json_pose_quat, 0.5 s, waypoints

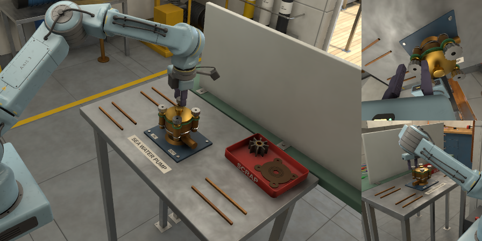R 614 -137 117, 0 0 -100, -26 -96 0, 34. Base. Camera 31 -811 717, 52 61 -60, 78 -63 4
{"arm": {"position": [0.614, -0.137, 0.117], "rotation": [0.000, -0.991, 0.133, 0.000], "gripper": 0.034}, "base": [0.000, 0.000, 0.000]}

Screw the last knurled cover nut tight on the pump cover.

{"arm": {"position": [0.629, -0.134, 0.118], "rotation": [0.000, -0.910, -0.415, 0.000]}}
